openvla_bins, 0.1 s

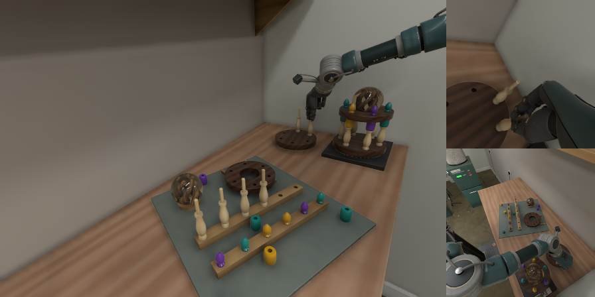R 362 -131 886, 9 89 45, 8 -46 89, 0, tips 15 38 125, 24 52 126, 6 51 125, -10 40 66, -21 39 60. Base. Camera 421, -9 -89 -44

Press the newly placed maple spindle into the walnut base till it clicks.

128 131 130 128 128 128 0 129 132 126 127 126 127 128 126 127 128 128 126 127 128 126 128 128 128
